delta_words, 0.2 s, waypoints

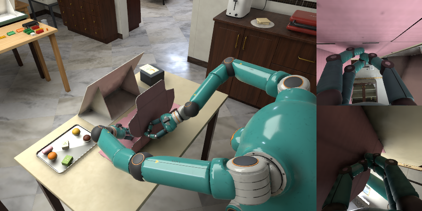R -44 819 763, -84 51 -18, 39 34 -85, 0, tips 0 1 141, 12 -3 143, -12 -3 143. L -142 873 839, 42 61 67, -81 -9 58, 0, tips 0 -13 136, 12 -19 141, -12 5 142. Base. Camera 897, 0 64 77, 100 -1 0

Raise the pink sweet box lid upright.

R left 12 down 4 away 3 tipaway 4 ccw 2 tipright 6t500522484i500482489m500483489 L left 2 down 12 near 2 tipleft 1t500490493i500502501m500515490 B500500500
